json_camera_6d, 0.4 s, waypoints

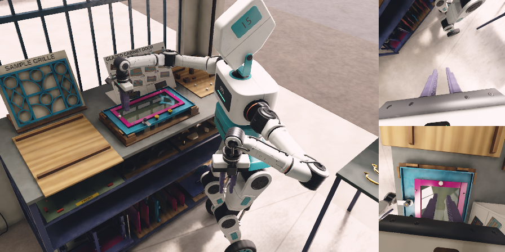R -345 -102 1754, -5 79 62, -58 -52 62, 29. L 142 244 1253, -4 79 62, 100 1 6, 27. Base. Camera 1123, 4 -79 -61
{"right": {"position": [-0.345, -0.102, 1.754], "rotation": [-0.811, 0.330, -0.484, -0.584, -0.522, 0.622], "gripper": 0.029}, "left": {"position": [0.142, 0.244, 1.253], "rotation": [-0.041, -0.619, 0.784, 0.998, 0.006, 0.057], "gripper": 0.027}, "base": [0.000, 0.000, 0.000]}

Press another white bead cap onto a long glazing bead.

{"right": {"position": [-0.248, -0.165, 1.836], "rotation": [-0.908, 0.229, -0.351, -0.417, -0.571, 0.707], "gripper": 0.029}, "left": {"position": [0.142, 0.244, 1.253], "rotation": [-0.041, -0.618, 0.785, 0.998, 0.006, 0.057], "gripper": 0.027}, "base": [0.000, 0.000, 0.000]}
